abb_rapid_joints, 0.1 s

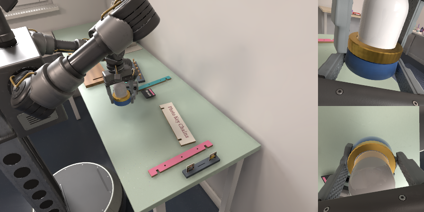R joints 124 20 -110 136 -62 16 120, 370 -143 146, 0 0 -100, -100 9 0, 85. L joints 66 13 -90 91 -19 44 -124, 369 -143 112, -58 -81 0, -81 58 0, 79. Torso joints 625. Camera 116 -918 710, 38 68 -63, 84 -53 -6
T_ROB_R: MoveAbsJ [123.7,20.3,-110.1,136.3,-62.1,16.3,119.6], vmax, fine, tool0;
T_ROB_R: g_MoveTo 84.7;
T_ROB_L: MoveAbsJ [65.8,13.3,-90.1,90.7,-19.4,44.0,-124.0], vmax, fine, tool0;
T_ROB_L: g_MoveTo 78.5;
Set_torso [625.4];

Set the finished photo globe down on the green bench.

T_ROB_R: MoveAbsJ [123.7,20.3,-110.0,136.3,-62.1,16.4,120.0], vmax, fine, tool0;
T_ROB_R: g_MoveTo 78.6;
T_ROB_L: g_MoveTo 71.1;
